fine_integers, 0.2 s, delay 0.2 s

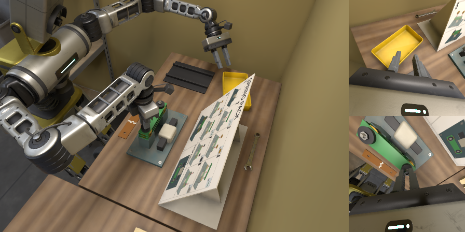R 418 -54 132, 0 0 -100, 81 -58 0, 12. L 584 361 116, 57 -48 -67, -65 -76 0, 32. Base. Camera 686 -519 823, -21 59 -78, 93 36 2
41837,-5393,13151,27925,14360,-7,1226,58382,36124,11553,24745,-9063,11037,3222,0,0,0

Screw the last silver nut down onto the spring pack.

41843,-5314,13023,27925,14376,-14,0,58374,36107,11571,24747,-9066,11040,3222,-8,-4,-4
